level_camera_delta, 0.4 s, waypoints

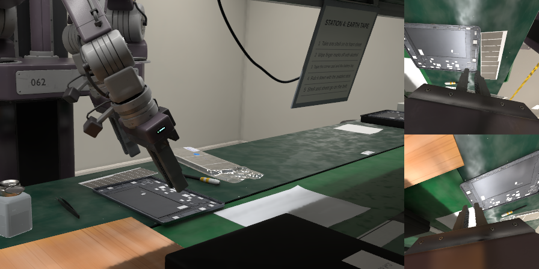R -39 259 822, 41 87 28, -55 0 83, 17. L -151 247 1017, 33 92 21, -55 0 84, 17. Camera 332, 1 20 98, 100 -3 0

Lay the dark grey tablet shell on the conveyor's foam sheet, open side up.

R518518501505479494500 L467531486504479495500
